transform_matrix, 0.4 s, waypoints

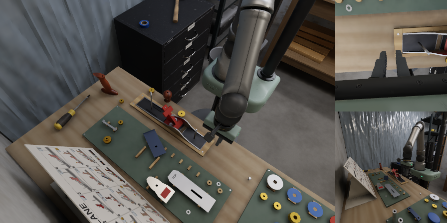R 439 153 932, 0 -2 -100, 3 -100 2, 17. Base. Camera 846 237 1639, -46 -34 -82, -62 78 3
matrix: 1.000 0.031 0.001 0.439 0.031 -0.999 -0.025 0.153 0.000 0.025 -1.000 0.932; gripper: 0.017
base: 0.000 0.000 0.000

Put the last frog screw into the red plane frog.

matrix: 1.000 0.002 0.002 0.436 0.002 -1.000 -0.005 0.312 0.002 0.005 -1.000 0.911
